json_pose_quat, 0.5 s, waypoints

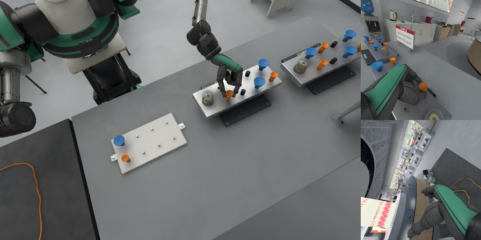R 424 -485 493, 95 -30 10, -26 -91 -32, 96, tips 15 -12 123, 21 106 124, 4 106 125, -13 107 122, -28 104 102. L 603 324 104, 58 -38 -72, -57 -82 -3, 5, tips 16 -32 124, 16 -59 126, 7 -44 65, -10 -42 58, -21 -41 53. Base. Camera 850 22 665, -41 17 -90, 53 85 -8
{"right": {"position": [0.424, -0.485, 0.493], "rotation": [0.006, -0.639, 0.209, -0.740], "gripper": 0.096, "thumb": [0.015, -0.012, 0.123], "index": [0.021, 0.106, 0.124], "middle": [0.004, 0.106, 0.125], "ring": [-0.013, 0.107, 0.122], "little": [-0.028, 0.104, 0.102]}, "left": {"position": [0.603, 0.324, 0.104], "rotation": [0.099, 0.883, -0.281, 0.361], "gripper": 0.005, "thumb": [0.016, -0.032, 0.124], "index": [0.016, -0.059, 0.126], "middle": [0.007, -0.044, 0.065], "ring": [-0.010, -0.042, 0.058], "little": [-0.021, -0.041, 0.053]}, "base": [0.000, 0.000, 0.000]}

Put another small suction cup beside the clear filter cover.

{"left": {"position": [0.603, 0.323, 0.094], "gripper": 0.000, "thumb": [0.016, -0.039, 0.122], "index": [0.017, -0.052, 0.124], "ring": [-0.010, -0.043, 0.058], "little": [-0.021, -0.041, 0.052]}}
